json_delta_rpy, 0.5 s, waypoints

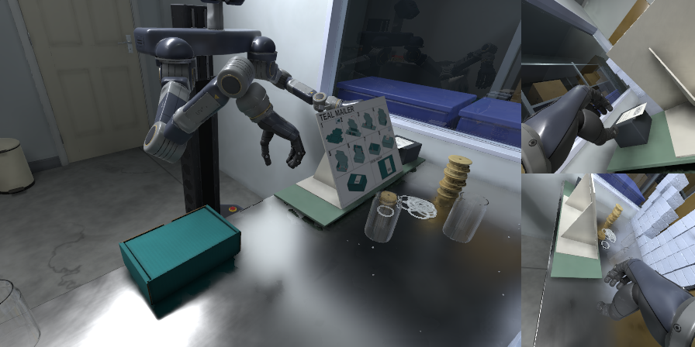R 558 -230 955, 0 0 -100, 60 80 0, 41, tips 15 19 124, 21 75 125, 4 75 125, -13 75 121, -28 76 110. L 504 445 901, 77 14 -62, -61 -10 -79, 31, tips 15 -24 124, 21 -69 125, 4 -70 125, -13 -70 121, -28 -72 109. Base. Camera 955 -749 1275, -58 66 -49, 73 68 5

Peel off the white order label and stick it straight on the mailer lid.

{"right": {"position": {"x": 0.0, "y": -0.5, "z": -0.4}, "grip": 0.43, "thumb": {"thumb_x": -0.6, "thumb_y": -0.6, "thumb_z": 0.7}, "index": {"index_x": 0.0, "index_y": 0.1, "index_z": 0.0}, "middle": {"middle_x": 0.0, "middle_y": -0.6, "middle_z": -0.5}, "ring": {"ring_x": 0.0, "ring_y": -0.1, "ring_z": 0.0}, "little": {"little_x": 0.0, "little_y": 0.2, "little_z": 0.0}}, "left": {"position": {"x": 58.3, "y": -47.4, "z": -52.2}, "rotation": {"roll": 4.2, "pitch": -25.1, "yaw": 6.2}, "thumb": {"thumb_x": 0.2, "thumb_y": -0.6, "thumb_z": 0.0}, "index": {"index_x": 0.0, "index_y": -0.2, "index_z": 0.0}, "middle": {"middle_x": 0.0, "middle_y": -0.2, "middle_z": 0.1}, "ring": {"ring_x": 0.0, "ring_y": 0.1, "ring_z": 0.0}, "little": {"little_x": 0.0, "little_y": 0.2, "little_z": 0.0}}, "base": {"forward": 0.1, "left": -0.2, "turn_left": 0.0}}
